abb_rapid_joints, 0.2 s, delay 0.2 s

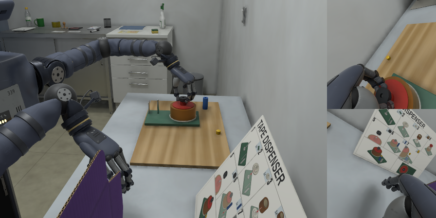R joints 78 27 -65 110 -131 102 -110, 539 -61 118, 0 0 -100, 100 0 0, 96, tips 15 -12 123, 21 106 124, 4 106 125, -13 107 122, -28 104 102. L joints -3 96 7 94 97 -56 -2, 505 522 112, 1 1 -100, -99 12 -1, 26, tips 22 -25 124, 24 -66 125, 5 -65 125, -10 -43 56, -22 -42 51. Torso joints 554. Base. Camera 918 -535 556, -40 83 -40, 90 43 -1
T_ROB_R: MoveAbsJ [78.1,26.8,-65.3,110.5,-131.0,101.7,-110.4], vmax, fine, tool0;
T_ROB_R: g_MoveTo 96.0;
T_ROB_R: Set_thumb [14.9,-12.0,123.1];
T_ROB_R: Set_index [21.1,105.6,124.2];
T_ROB_R: Set_middle [3.9,106.3,125.3];
T_ROB_R: Set_ring [-12.5,106.7,121.6];
T_ROB_R: Set_little [-28.2,104.4,102.2];
T_ROB_L: MoveAbsJ [-3.3,95.6,6.8,94.0,96.8,-55.7,-2.4], vmax, fine, tool0;
T_ROB_L: g_MoveTo 25.6;
T_ROB_L: Set_thumb [22.1,-25.0,124.2];
T_ROB_L: Set_index [23.9,-65.9,125.4];
T_ROB_L: Set_middle [5.3,-65.2,124.9];
T_ROB_L: Set_ring [-10.2,-42.7,55.7];
T_ROB_L: Set_little [-22.1,-42.1,50.7];
Set_torso [554.3];
Set_base [0.0,0.0,0.0];

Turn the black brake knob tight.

T_ROB_L: MoveAbsJ [-3.9,95.8,7.2,93.6,97.7,-55.8,-3.3], vmax, fine, tool0;
T_ROB_L: g_MoveTo 37.5;
T_ROB_L: Set_thumb [19.8,-18.1,124.3];
T_ROB_L: Set_index [23.4,-73.2,125.6];
T_ROB_L: Set_middle [5.1,-73.5,125.1];
T_ROB_L: Set_ring [-10.6,-42.1,56.0];
T_ROB_L: Set_little [-22.1,-41.1,51.7];
Set_base [0.1,0.0,0.0];
